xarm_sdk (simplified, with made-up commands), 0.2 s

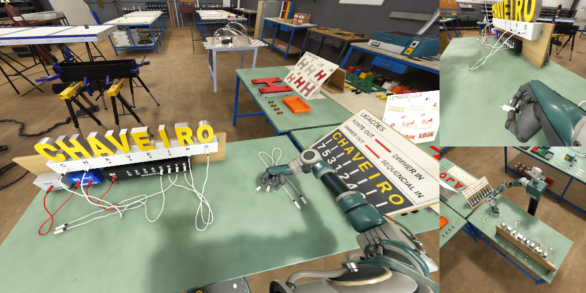R 415 -304 46, -40 41 -82, 69 72 2, 1, tips 18 34 107, 19 56 108, 6 44 64, -10 40 58, -21 40 52. Base. Head -11 46. Camera 131 -22 667, 68 -14 -72, -20 -98 0
arm.set_servo_cartesian([415.3, -304.4, 46.2, 178.6, -34.9, 137.1])
arm.set_gripper_position(7)
arm.move_thumb(17.8, 34.1, 106.8)
arm.move_index(19.4, 55.8, 108.2)
arm.move_middle(6.4, 43.8, 64.3)
arm.move_ring(-9.7, 40.4, 57.6)
arm.move_little(-21.5, 40.2, 52.4)
base.move(0.0, 0.0, 0.0)
head.move(-11.5, 45.8)

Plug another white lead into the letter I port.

arm.set_servo_cartesian([415.6, -304.6, 47.8, 178.5, -35.1, 137.1])
arm.set_gripper_position(2)
arm.move_thumb(18.4, 41.9, 103.1)
arm.move_index(20.5, 47.2, 103.1)
arm.move_middle(6.3, 44.3, 63.3)
arm.move_ring(-9.8, 41.0, 57.0)
arm.move_little(-21.3, 40.7, 51.9)
head.move(-11.4, 45.8)
